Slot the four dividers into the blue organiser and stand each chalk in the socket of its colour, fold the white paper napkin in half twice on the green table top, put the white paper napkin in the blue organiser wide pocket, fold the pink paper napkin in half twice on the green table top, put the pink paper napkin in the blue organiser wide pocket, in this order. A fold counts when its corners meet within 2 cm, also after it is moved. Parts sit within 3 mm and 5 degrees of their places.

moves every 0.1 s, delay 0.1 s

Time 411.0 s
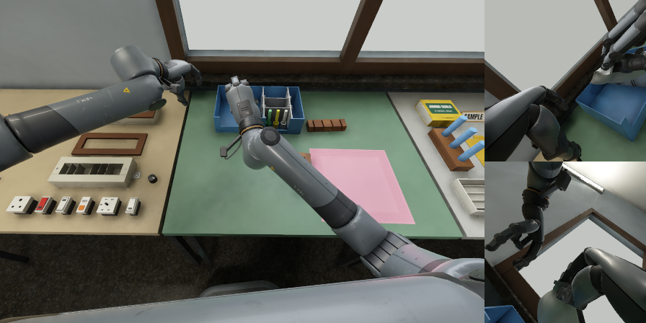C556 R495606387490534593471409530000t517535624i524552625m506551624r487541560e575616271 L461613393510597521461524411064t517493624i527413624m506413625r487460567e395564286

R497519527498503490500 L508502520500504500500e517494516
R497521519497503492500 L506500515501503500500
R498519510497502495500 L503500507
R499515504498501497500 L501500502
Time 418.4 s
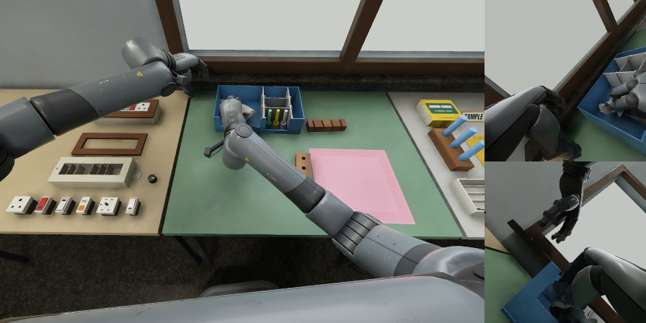C556 R493632395505560580484421560000t517535624i524552625m506551624r487541560e562614281 L464614402510597521457524413064t517493624i527413624m506413625r487460567e403563293

R509504510493501511500
R509504509493501510500
R506502505496501506500
hold
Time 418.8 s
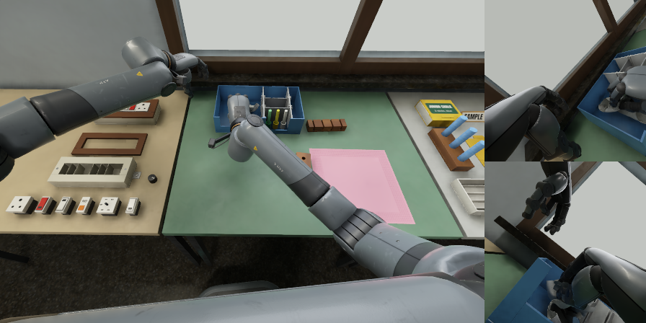C556 R496634399497567574497426567000t517535624i524552625m506551624r487541560e563613282 L464614402511597521457524413064t517493624i527413624m506413625r487460567e403563293

R500500500
R499499500500500500500
hold
R500500500
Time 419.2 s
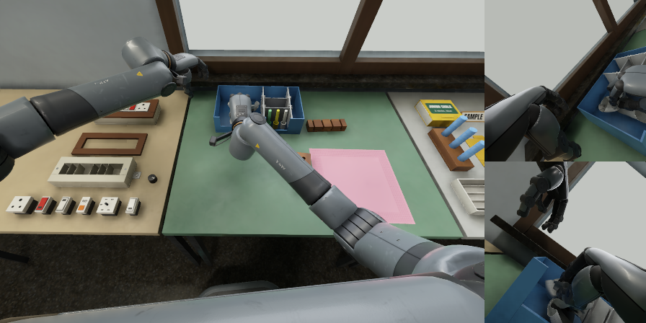C556 R497634399496568573499427568000t517535624i524552625m506551624r487541560e563613282 L464614402511597521457524413064t517493624i527413624m506413625r487460567e403563294

hold
R499499498501500498500
R496495496505499494500
R493491493508498490500
R492487492510498488500
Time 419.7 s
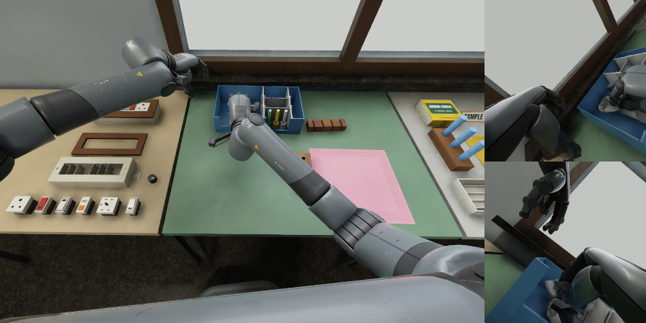C556 R496633399498566575496425566000t517535624i524552625m506551624r487541560e563614282 L464614402511597521457524413064t517493624i527413624m506413625r487460567e403563293

R495483494512497488500
R499477497514495489500
R503472499514494491500
R506468501513494493500
